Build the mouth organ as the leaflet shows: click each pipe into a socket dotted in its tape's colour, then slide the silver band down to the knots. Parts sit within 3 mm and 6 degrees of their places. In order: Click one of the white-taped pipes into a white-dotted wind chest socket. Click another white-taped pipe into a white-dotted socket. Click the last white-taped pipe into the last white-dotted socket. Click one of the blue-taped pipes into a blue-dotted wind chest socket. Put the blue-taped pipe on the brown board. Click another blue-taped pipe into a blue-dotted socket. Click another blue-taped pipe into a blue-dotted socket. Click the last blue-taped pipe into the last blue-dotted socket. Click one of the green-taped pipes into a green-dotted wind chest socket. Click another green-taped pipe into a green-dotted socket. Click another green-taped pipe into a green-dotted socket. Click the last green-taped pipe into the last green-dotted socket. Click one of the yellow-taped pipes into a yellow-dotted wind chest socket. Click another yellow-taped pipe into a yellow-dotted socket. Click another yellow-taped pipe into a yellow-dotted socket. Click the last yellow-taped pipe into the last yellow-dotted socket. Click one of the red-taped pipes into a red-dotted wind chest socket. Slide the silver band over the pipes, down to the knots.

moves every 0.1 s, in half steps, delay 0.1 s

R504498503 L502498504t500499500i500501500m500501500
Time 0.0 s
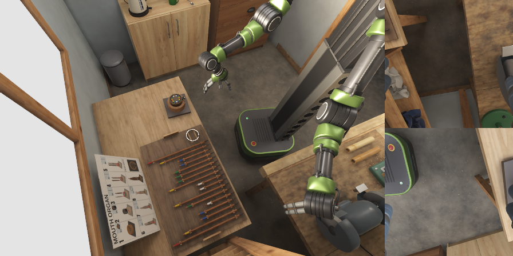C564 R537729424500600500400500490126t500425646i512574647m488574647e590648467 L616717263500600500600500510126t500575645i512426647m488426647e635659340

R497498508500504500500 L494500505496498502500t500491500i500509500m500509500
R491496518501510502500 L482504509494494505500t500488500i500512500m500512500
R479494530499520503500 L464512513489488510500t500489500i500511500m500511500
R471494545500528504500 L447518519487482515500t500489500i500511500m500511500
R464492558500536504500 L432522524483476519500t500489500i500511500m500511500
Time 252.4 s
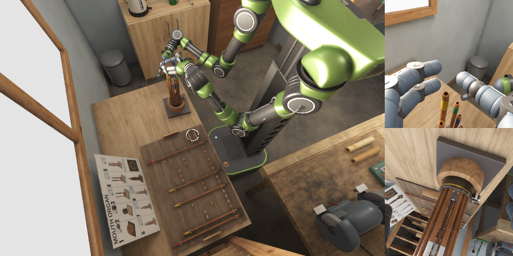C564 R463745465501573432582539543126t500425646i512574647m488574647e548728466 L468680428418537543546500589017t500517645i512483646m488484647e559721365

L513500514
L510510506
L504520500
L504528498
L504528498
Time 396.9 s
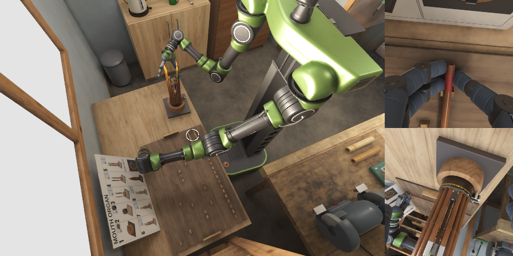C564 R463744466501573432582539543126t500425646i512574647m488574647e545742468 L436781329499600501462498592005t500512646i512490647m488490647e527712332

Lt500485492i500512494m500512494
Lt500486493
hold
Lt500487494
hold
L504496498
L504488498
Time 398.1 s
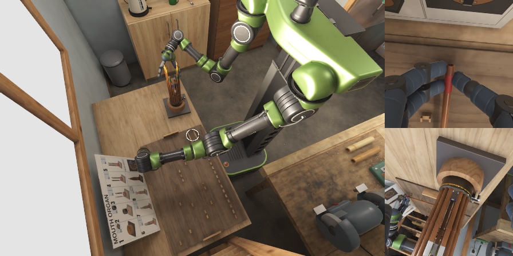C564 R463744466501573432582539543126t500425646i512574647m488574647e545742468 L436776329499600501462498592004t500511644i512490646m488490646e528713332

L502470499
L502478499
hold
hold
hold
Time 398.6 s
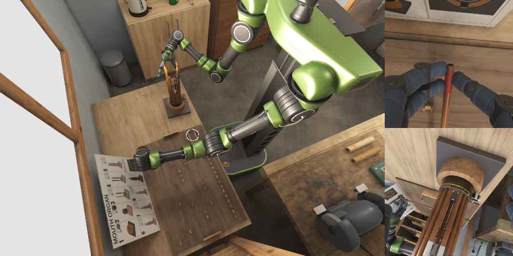C564 R463744466501573432582539543126t500425646i512574647m488574647e545742468 L436772329499600501462498592004t500511644i512490646m488490646e528713332

hold
L504478500500502504500
L504454503500504509500
L505418511500506518500
L505390520501510526500
L506374530501512530500
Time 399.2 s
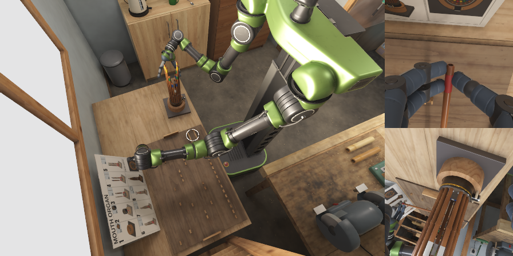C564 R463744466501573432582539543126t500425646i512574647m488574647e545742468 L436761331491600501465495593004t500511644i512490646m488490646e531717333

L506366539502514532500
L508366547501514533500
L509368556501514533500
L511370559501514533500
L513374563501514535500
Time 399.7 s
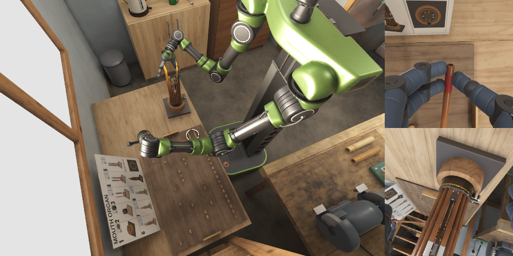C564 R463744466501573432582539543126t500425646i512574647m488574647e545742468 L436737339470595503475489596004t500511644i512490646m488490646e535721336

L516376565501514535500
L518378569501514535500
L520380573501514535500
L522384576502514537500
L523386580502514537500
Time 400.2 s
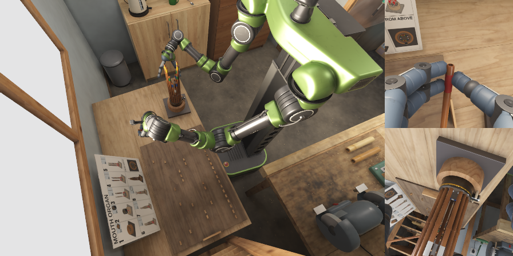C564 R463744466501573432582539543126t500425646i512574647m488574647e545742468 L439712353448585508488483598004t500511644i512490646m488490646e536723340

L525390583502516537500
L528392584501516539500
L530396585501516539500
L532402589502516541500
L533406591502516541500
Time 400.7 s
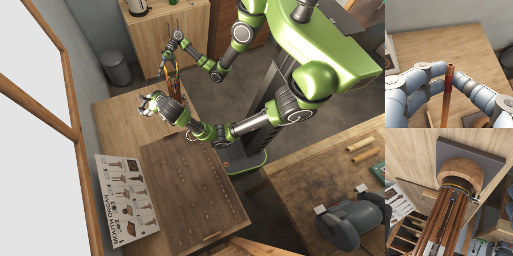C564 R463744466501573432582539543126t500425646i512574647m488574647e545742468 L444688372427566516505481598004t500511644i512490646m488490646e536723347

L536414592500518542500
L537418593501518544500
L537426593501518544500
L537434593502518546500
L538444593502518546500
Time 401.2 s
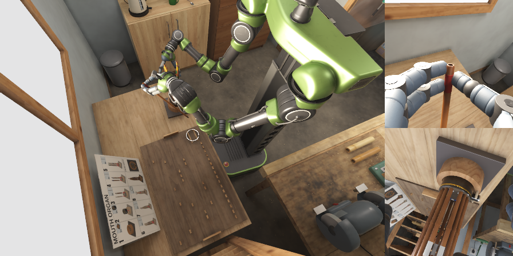C564 R463744466501573432582539543126t500425646i512574647m488574647e544742468 L450671392413542526522484596004t500511644i512490646m488490646e538725355

L538456593500518547500
L538466593500518547500
L535478590500518547500
L531488583501518544500
L527498574502516537500
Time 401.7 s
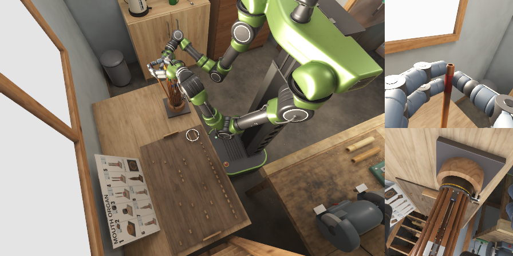C564 R463744466501573432582539543126t500425646i512574647m488574647e545742468 L457664411408513538537494593004t500511644i512490646m488490646e547730362

L522506567502512528500
L517510563
L513514554
L510512544
L509508527
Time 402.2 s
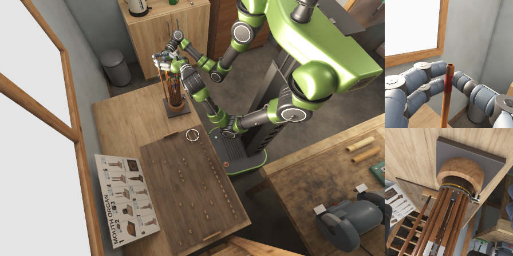C564 R463744466501573432582539543126t500425646i512574647m488574647e544742468 L460666424409502542542497591004t500511644i512490646m488490646e553733365

hold
hold
hold
hold
L515500504t500488495i500512495m500513494
L526500507
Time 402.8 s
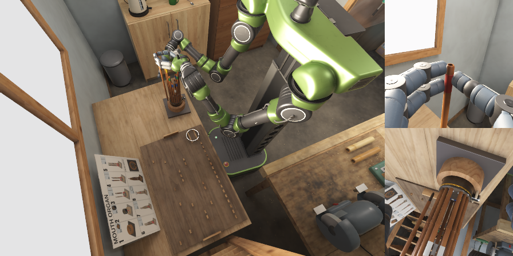C564 R463744466501573432582539543126t500425646i512574647m488574647e545742468 L460667425410502543543497590004t500511644i512490646m488490646e554733366

L530502507
L528500507
L518502505
L510504502
hold
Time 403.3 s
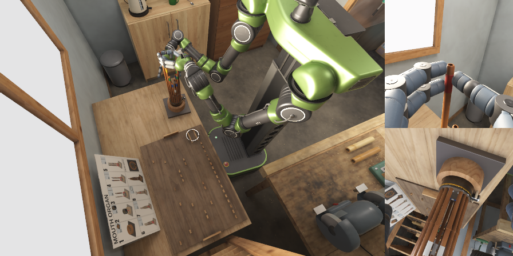C564 R463744466501573432582539543126t500425646i512574647m488574647e545742468 L465667427410502543543497590004t500511645i512491646m488491646e557735366

L504502498
L504500498
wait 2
L504500498
L504504498
L504506498
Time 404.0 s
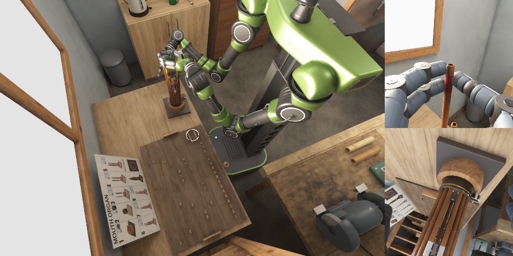C564 R463744466501573432582539543126t500425646i512574647m488574647e544742468 L465668427410502543543497590004t500511645i512491646m488491646e557735366

L502508499
L502506499
hold
hold
hold
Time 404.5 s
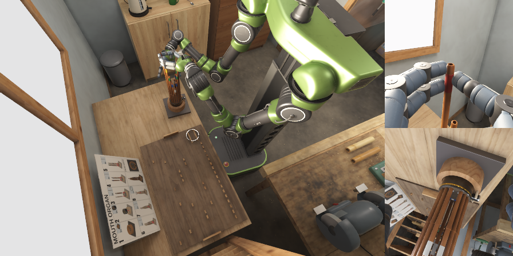C564 R463744466501573432582539543126t500425646i512574647m488574647e544742468 L465669427409501543542497590004t500511645i512490646m488491646e558735365

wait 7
L504492498
L501484497
L494484496
L486486494
L481494494
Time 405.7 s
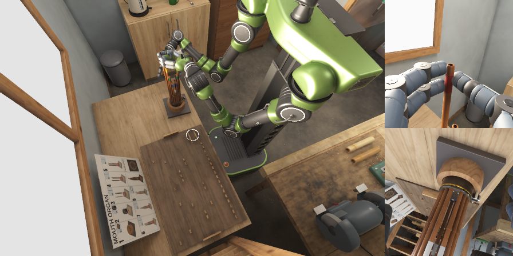C564 R463744466501573432582539543126t500425646i512574647m488574647e544742468 L464667427410502543543497590004t500511645i512490646m488491646e557735366

L481496494
hold
L494498496
hold
hold
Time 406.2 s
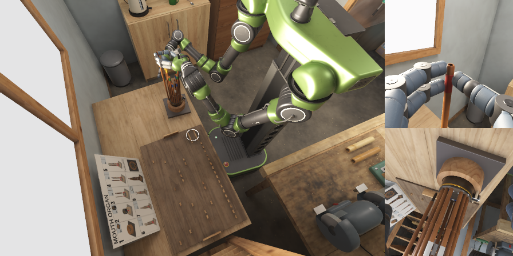C564 R463744466501573432582539543126t500425646i512574647m488574647e545742468 L460667426410502543543497590004t500511645i512490646m488491646e554733366

hold
L513498498
L520500499
L522500500
L521500501
L514502502
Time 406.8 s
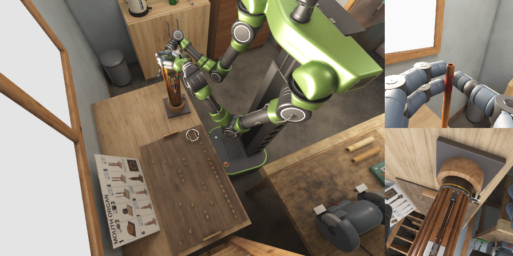C564 R463744466501573432582539543126t500425646i512574647m488574647e545742468 L463667426409502542542497591004t500511645i512490646m488491646e556734366

L509504500
hold
L504502498
hold
hold
